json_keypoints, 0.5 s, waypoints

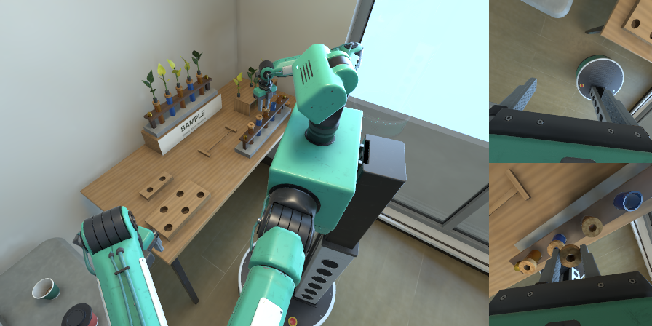R 355 -523 1045, 1 1 -100, -59 -81 -1, 32. L 364 433 1222, 0 0 -100, 0 -100 0, 110. Base. Camera 66 548 1852, 23 -62 -75, -94 -35 0
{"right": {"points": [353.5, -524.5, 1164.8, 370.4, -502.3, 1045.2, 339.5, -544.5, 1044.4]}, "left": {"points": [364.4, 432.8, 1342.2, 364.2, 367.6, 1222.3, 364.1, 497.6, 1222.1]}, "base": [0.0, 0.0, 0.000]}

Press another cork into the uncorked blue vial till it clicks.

{"right": {"points": [330.8, -640.6, 1149.5, 346.4, -624.6, 1029.8, 318.2, -656.1, 1029.3]}, "left": {"points": [364.6, 432.4, 1342.0, 364.4, 367.3, 1222.1, 364.4, 497.3, 1222.0]}, "base": [-0.1, 0.2, 0.000]}
